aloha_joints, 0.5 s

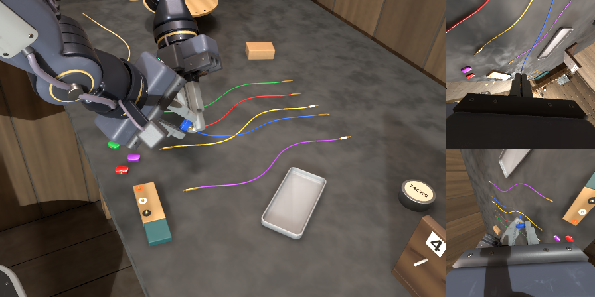R joints 7 18 -6 126 -6 -10 -106, 498 -269 106, 70 8 -71, -71 0 -70, 19. L joints -21 79 20 45 14 59 51, 531 -258 83, -24 -72 -64, 58 -64 50, 2. Torso joints 470. Camera 221 -683 497, 49 57 -66, 79 -61 6
[-0.368, 1.375, 0.343, 0.782, 0.245, 1.036, 0.886, 0.01, 0.127, 0.307, -0.109, 2.201, -0.108, -0.174, -1.854, 0.18, 0.470]

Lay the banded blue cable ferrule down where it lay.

[-0.391, 1.372, 0.322, 0.772, 0.219, 1.048, 0.886, 0.00, 0.021, 0.186, -0.247, 2.195, -0.129, 0.025, -1.980, 0.13, 0.470]
